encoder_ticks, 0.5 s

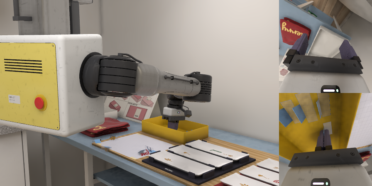R joints 78 17 -93 61 90 -82 -28, 622 -106 38, -13 4 -99, -94 31 14, 0. L joints 76 81 -65 115 93 -101 34, 407 449 236, 0 0 -100, 0 100 0, 94. Torso joints 376. Base. Camera -752 -802 475, 83 53 -17, 53 -85 -1
2937,2246,987,2746,3076,1109,1728,0,2912,2975,1308,3360,3105,900,2432,94,376,0,0,2048

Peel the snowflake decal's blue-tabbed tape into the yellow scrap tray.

2937,2246,988,2747,3076,1110,1728,13,2911,2975,1308,3360,3105,901,2432,94,376,0,0,2048
